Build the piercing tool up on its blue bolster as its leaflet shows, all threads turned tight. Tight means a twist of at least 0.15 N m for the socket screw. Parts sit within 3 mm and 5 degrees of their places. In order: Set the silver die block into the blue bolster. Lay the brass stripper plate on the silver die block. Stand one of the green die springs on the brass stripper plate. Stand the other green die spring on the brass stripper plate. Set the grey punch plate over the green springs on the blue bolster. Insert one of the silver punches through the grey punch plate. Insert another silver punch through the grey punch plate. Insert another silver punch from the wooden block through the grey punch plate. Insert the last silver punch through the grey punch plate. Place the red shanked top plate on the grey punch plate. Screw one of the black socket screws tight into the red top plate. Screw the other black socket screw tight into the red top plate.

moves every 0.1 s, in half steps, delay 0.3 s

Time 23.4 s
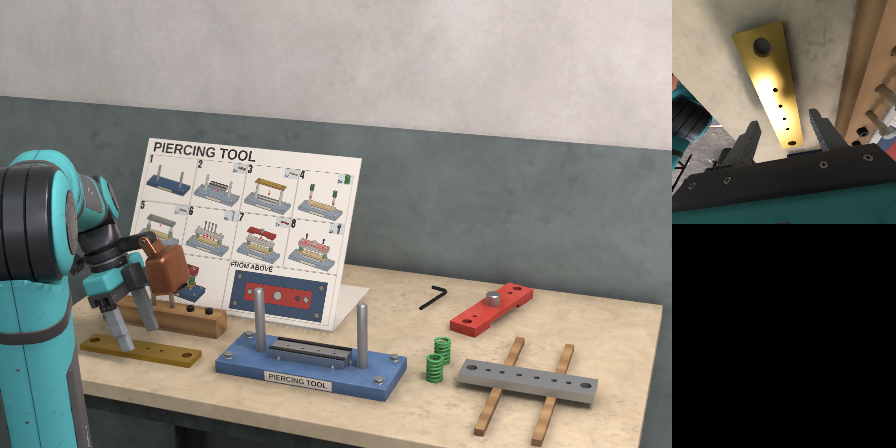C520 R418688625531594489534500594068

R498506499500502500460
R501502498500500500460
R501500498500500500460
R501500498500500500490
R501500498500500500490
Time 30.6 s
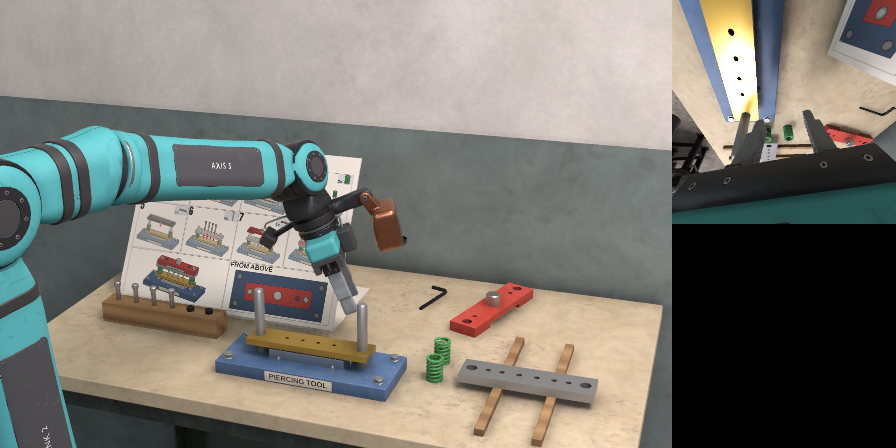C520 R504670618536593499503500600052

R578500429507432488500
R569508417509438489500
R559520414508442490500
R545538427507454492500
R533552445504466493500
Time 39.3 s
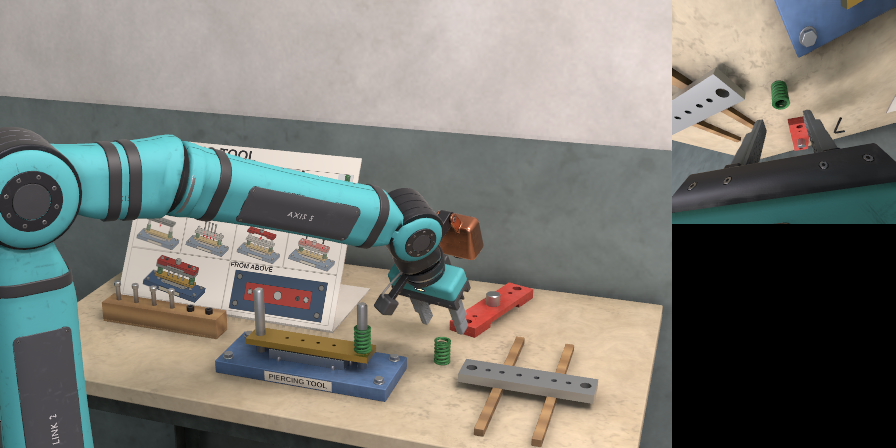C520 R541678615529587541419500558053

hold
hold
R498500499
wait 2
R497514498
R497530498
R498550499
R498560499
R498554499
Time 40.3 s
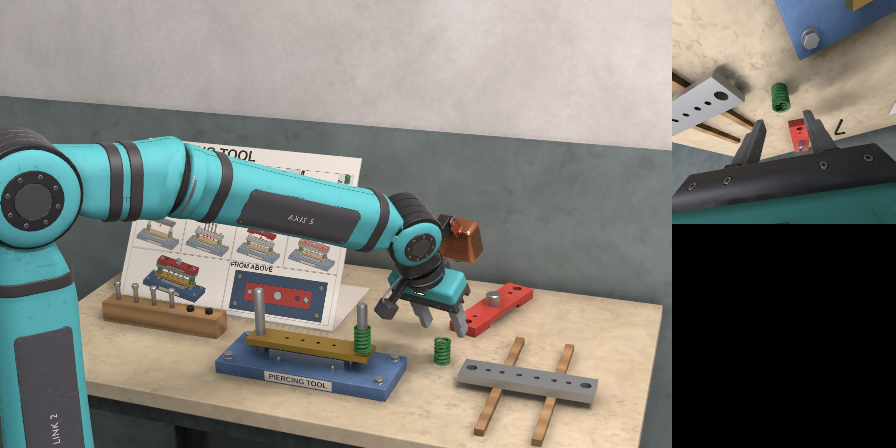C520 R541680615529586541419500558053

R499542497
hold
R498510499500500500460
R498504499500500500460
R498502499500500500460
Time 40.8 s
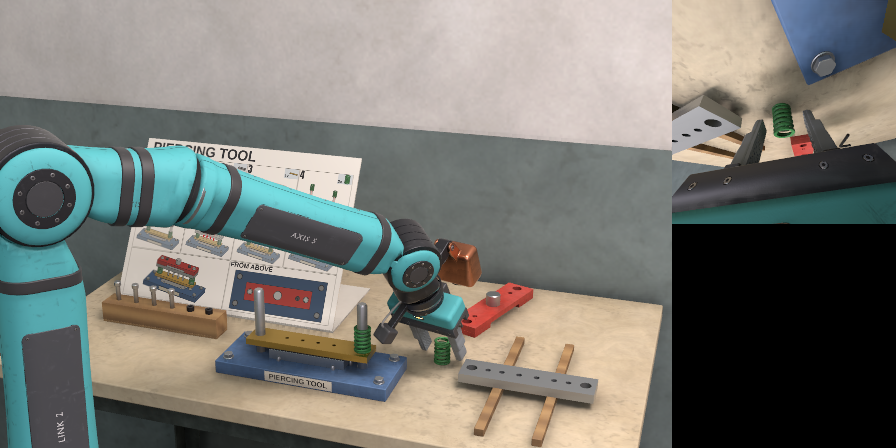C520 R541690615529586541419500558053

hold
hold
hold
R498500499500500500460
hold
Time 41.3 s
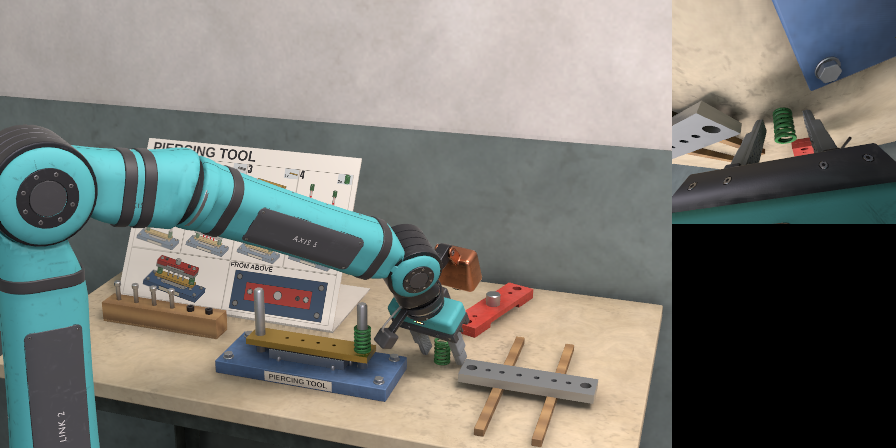C520 R541691615529586541419500558051

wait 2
R498498499
R498484499
R497462498
R480428498
R460400498
R425392499500498500500
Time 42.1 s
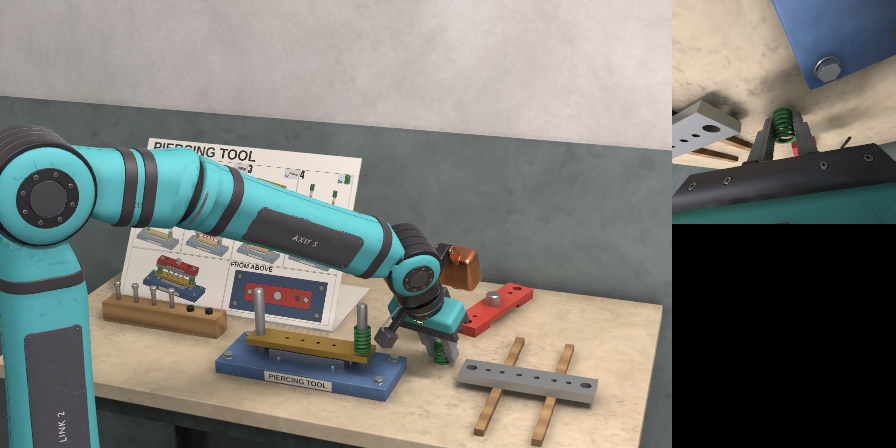C520 R541691615529586541419500558025

R393400500500496500500
R367416501500494500500
R353430501500494500500
R349438501
R349442501502496501500
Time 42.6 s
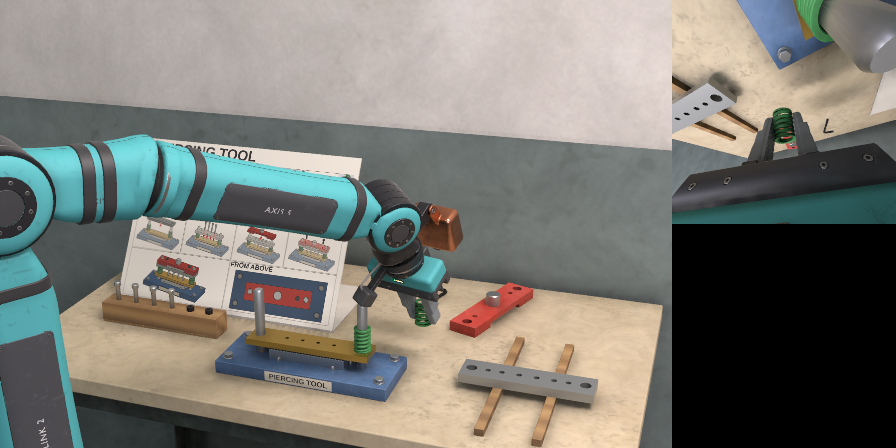C520 R533674615529587541418500558025

R346444501502496501500
R348444502
R350452502499496502500
R359464499
R382492499
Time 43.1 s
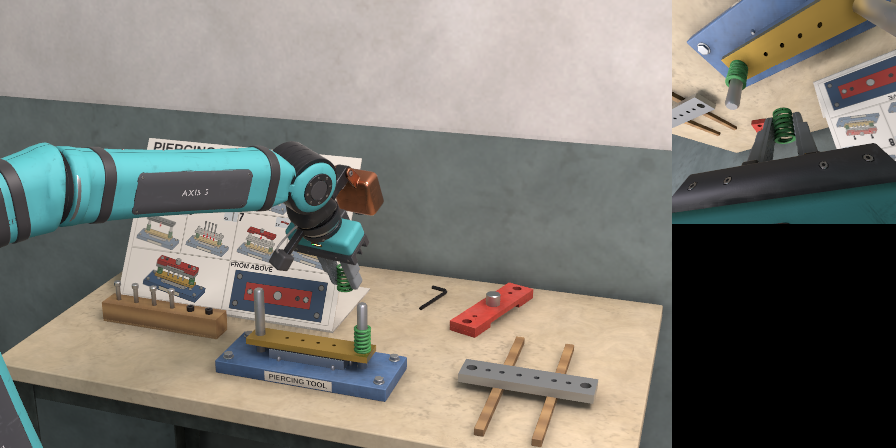C520 R499658616528586542417501555025

R410518501
R446534502
R474538502
R490526501
hold
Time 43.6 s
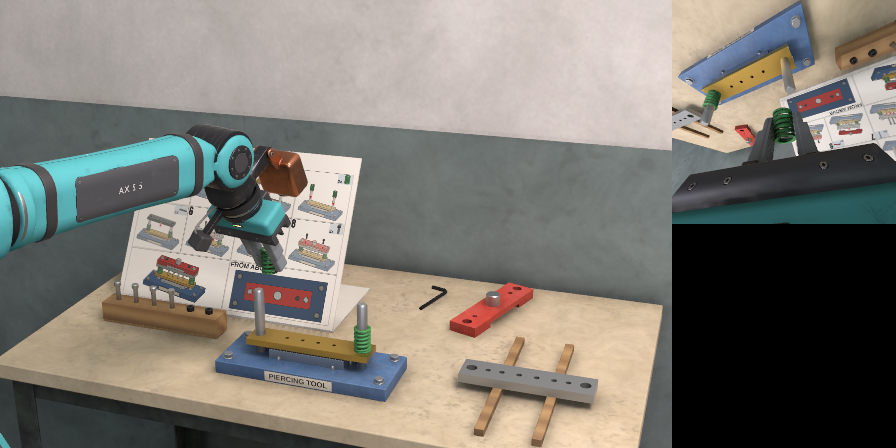C520 R472652616528586542416501554025

R498506499
hold
hold
hold
hold
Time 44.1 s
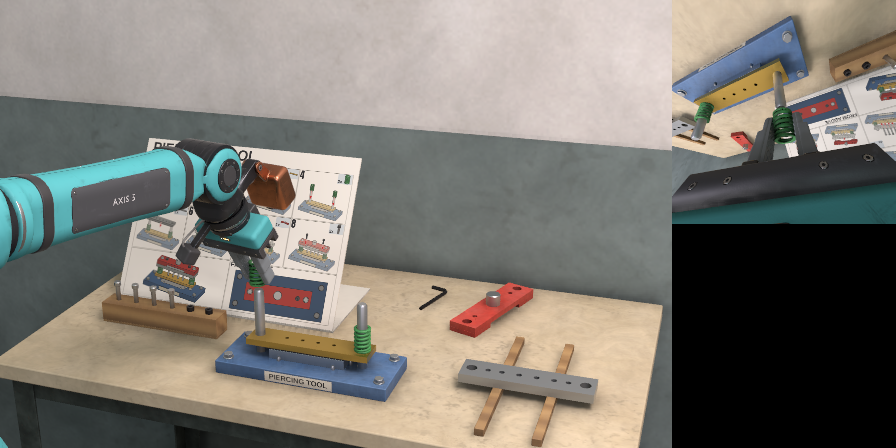C520 R468657616527587542416500554025

R501502498
R503502499
hold
hold
R500502500
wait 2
R500510500
R500522500
R500536500
R498548499
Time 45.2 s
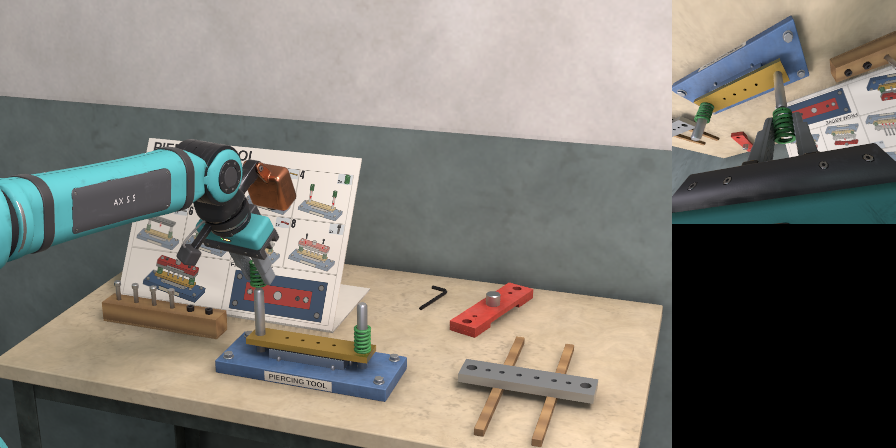C520 R469657616527587542416500554025

R498564499
R498578499
R500578500
R500568500
R501550498
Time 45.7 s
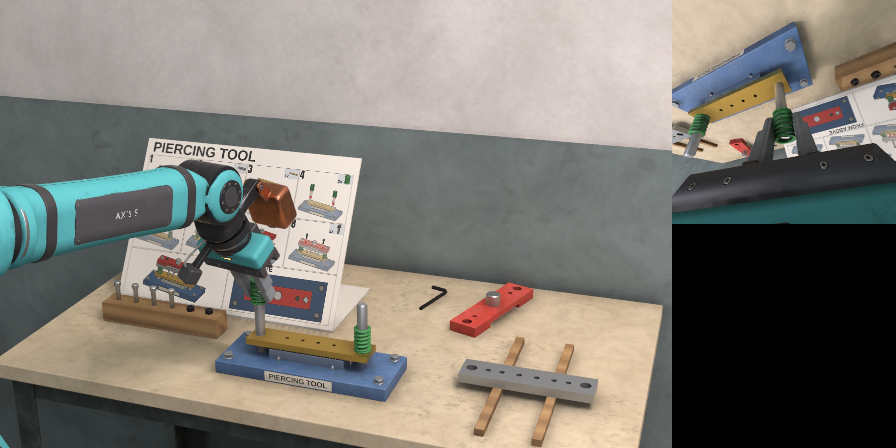C520 R469666616527587542416500554025

R499536497
hold
R500510500
R500504500
hold
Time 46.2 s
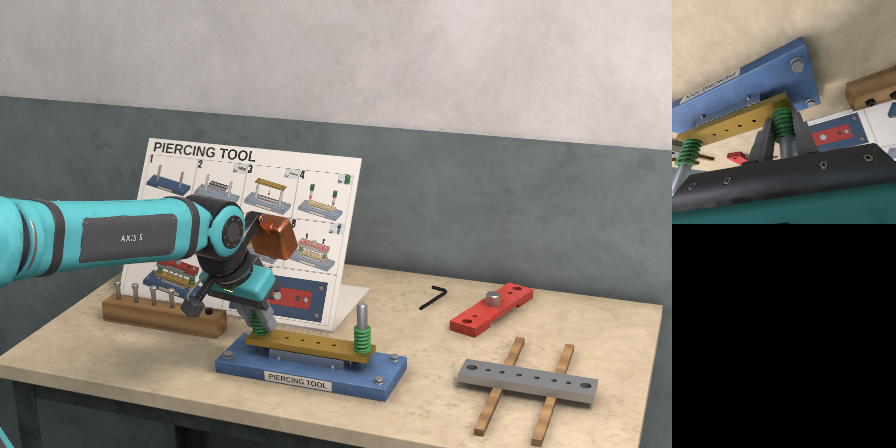C520 R469678616527587542416500554025

hold
R500504500500500500515
hold
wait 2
R498492499
R500476500
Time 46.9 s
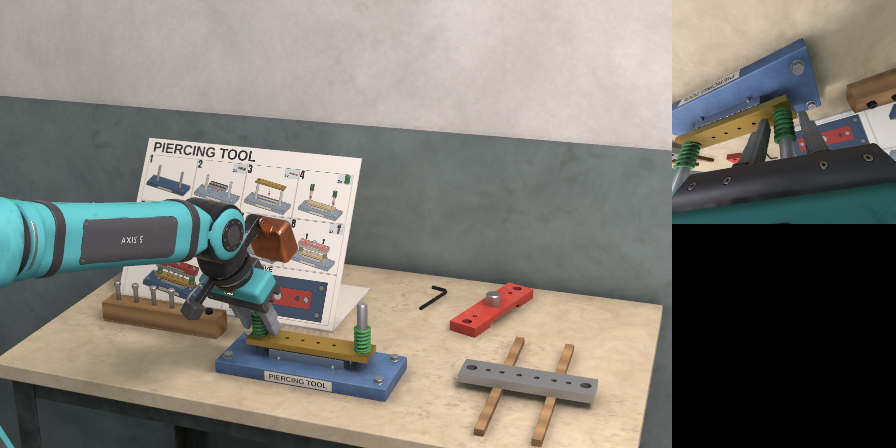C520 R469679616527587542416500554040

R500452500
R501428498
R501410498
R501400498
R516402495500506500500
R541412488500516500500
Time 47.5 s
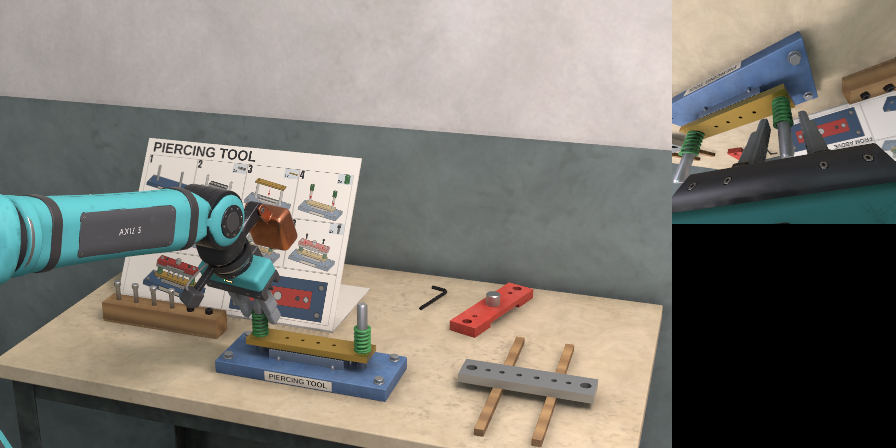C520 R469672616527587542416500554040

R577434481500530500534
R612464471499544502500
R641492464497554501500
R653514459497558501500
R658528458497560501500
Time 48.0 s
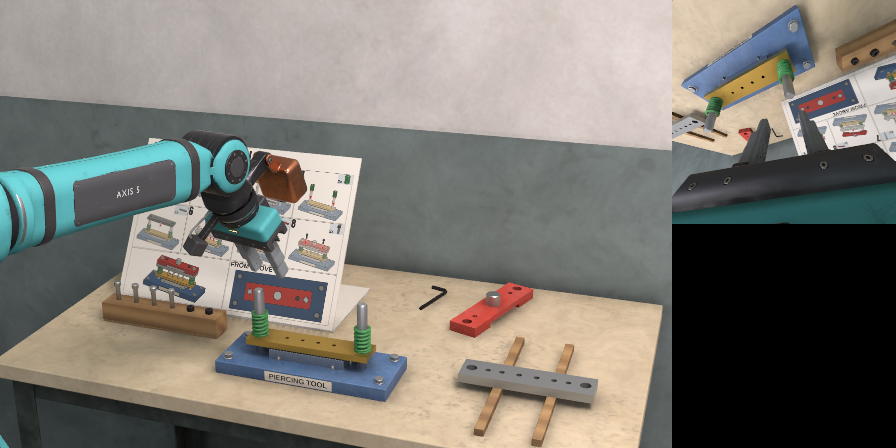C520 R473654615529587541418500558040

R658534455497562501500
R658538455497562501500
R657538457498562499500
R657540457498562499500
R655540456498562499500
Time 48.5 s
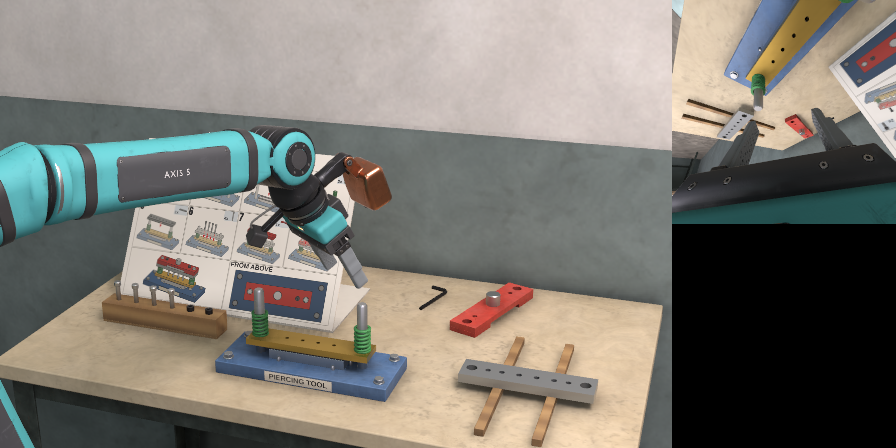C520 R502653608540588526446499584074

R655540456499560502500
R653540455499560502500
R648548456499560502500
R640556459498556499500
R620566466498548499500
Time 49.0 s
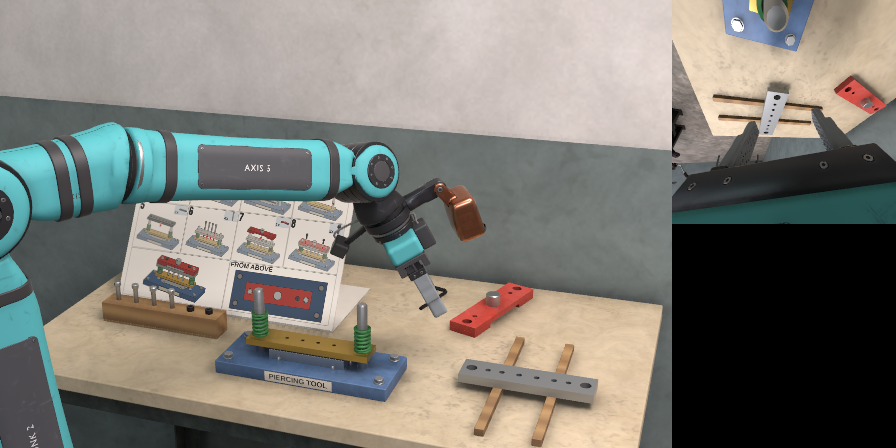C520 R538661598546589504492499600074

R591574473498536499500
R558570482500524500500
R529558489
R511538497
R501520498
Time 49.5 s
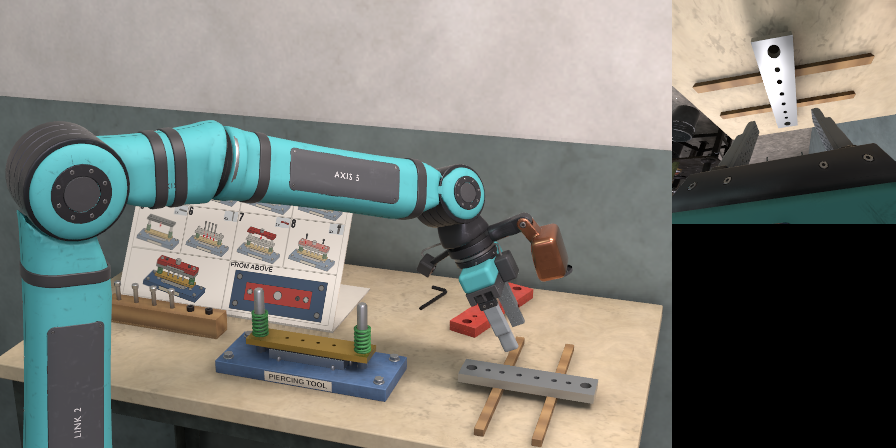C520 R564671590543589488528500596074

hold
hold
hold
hold
R497500501500502500500
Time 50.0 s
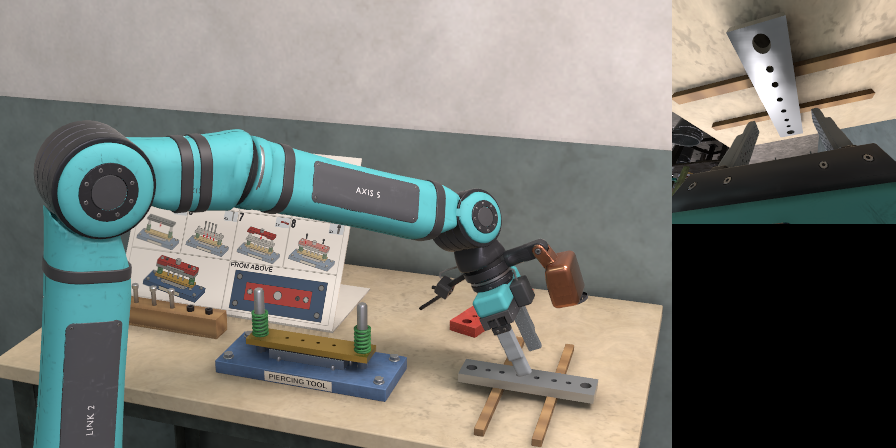C520 R570681589542589484535500594074

R497502501
R498510499
R498522499
R498534499
R500542500
R500538500
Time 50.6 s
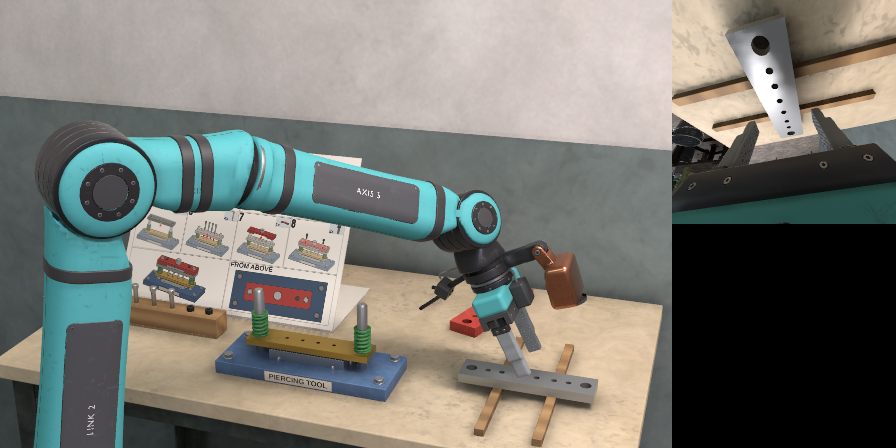C520 R570681589542589484536500593074

R498528499
hold
R498506499500500500460
R498502499500500500460
R498500499500500500460
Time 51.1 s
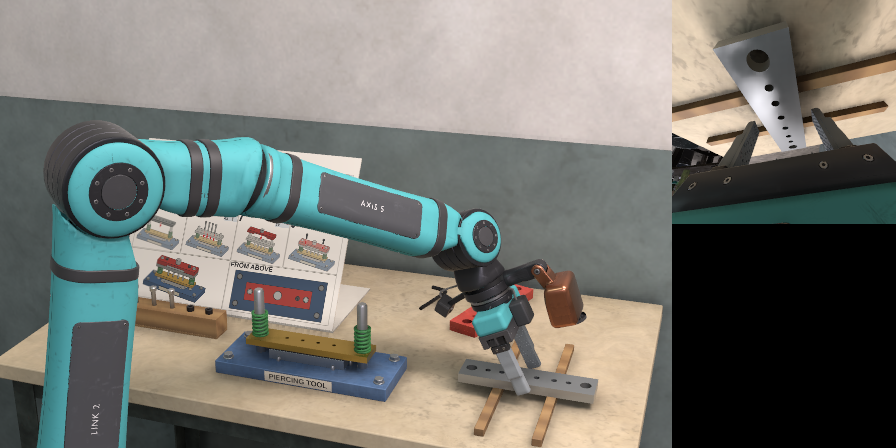C520 R570688589542589484536500593074

R498500499501500498460
R498500499501500498490
R498500499500500500490
R498496499500500500490
R498484499
R496464500
R482426508
R460396519
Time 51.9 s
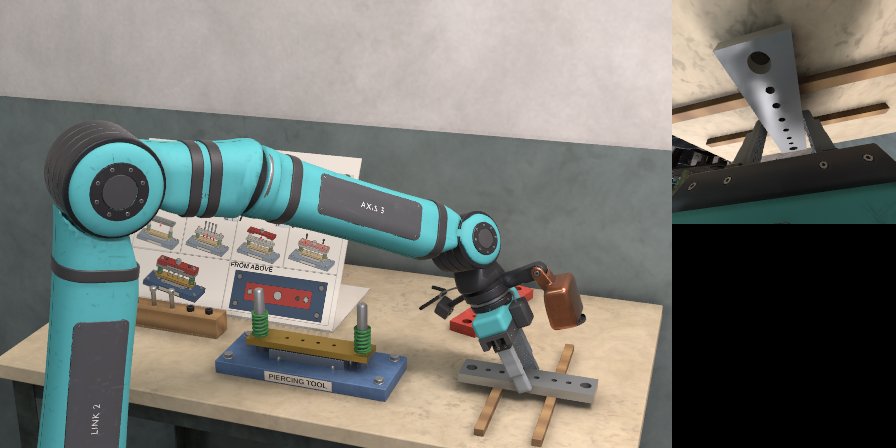C520 R570689589542589484536500593050

R428382535
R402394549
R380414559
R368432564
R360444559
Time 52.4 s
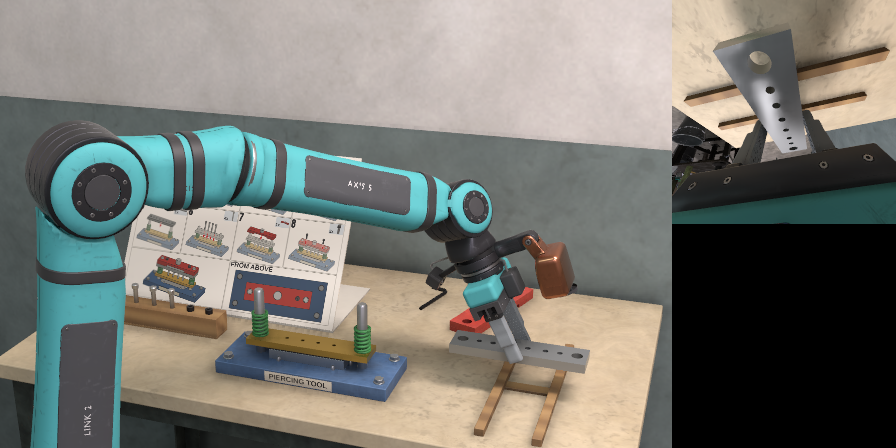C520 R565675591542589484536500593050

R355448552
R350450540
R347450529
R346450518
R346452506
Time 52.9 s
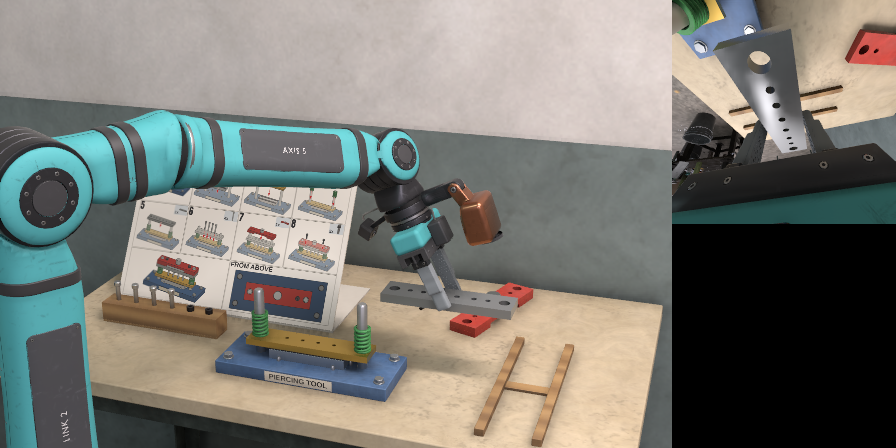C520 R538661604542589484536500593050

R348462498
R354476495
R379504495
R412528494
R447540496
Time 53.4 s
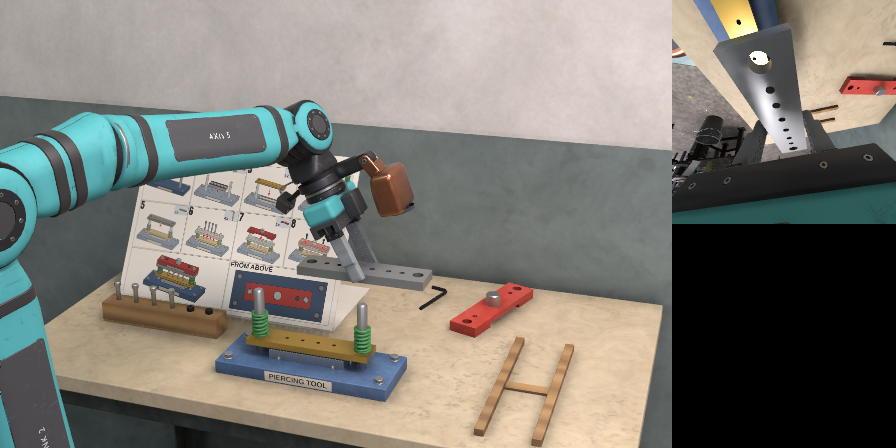C520 R506652608542589484536500593050

R474536497
R489522499
R496508500
hold
hold
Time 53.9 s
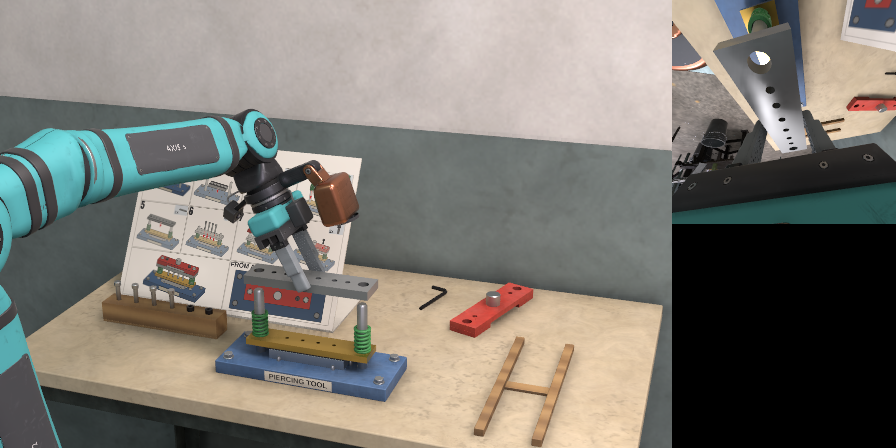C520 R489656607542589484536500593050

hold
R498504499
R499510497
R499516497
R499516497
R498516499
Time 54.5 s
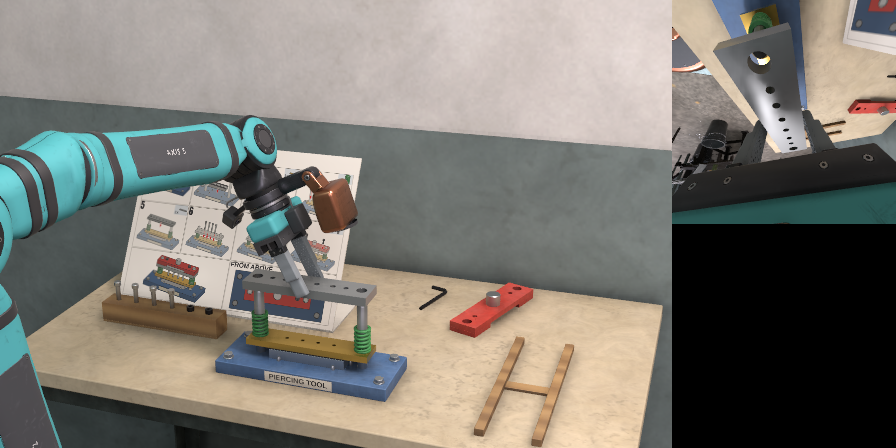C520 R488658607542589484536500593050

R498512499
R498508499
hold
hold
hold
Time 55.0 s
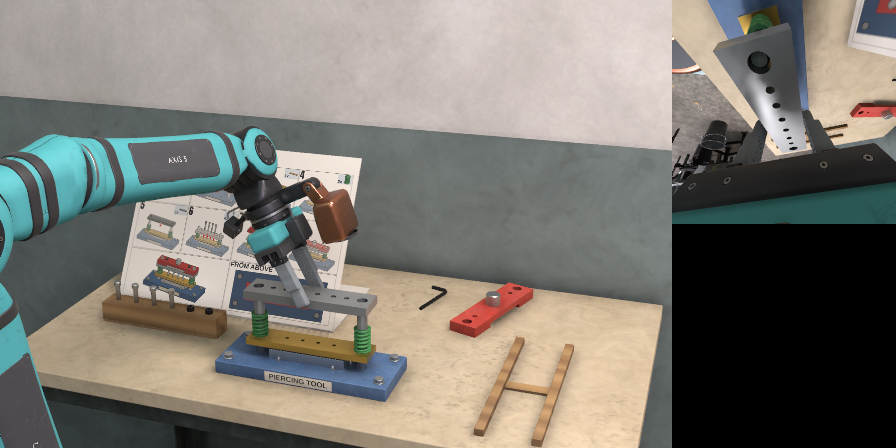C520 R488662607542589484536500593050

R498506499
R498516499
R498526499
R498526499
R498522499
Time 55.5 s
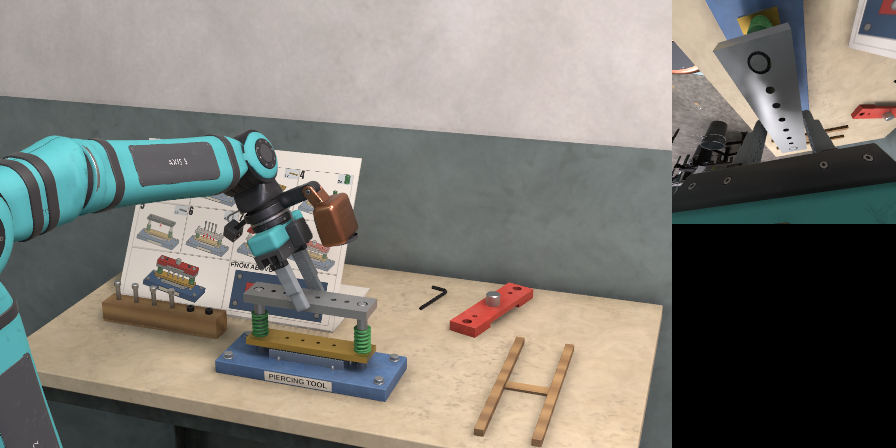C520 R488664607542589484536500593050

R498516499
R498516499
hold
hold
R498510499500500500500
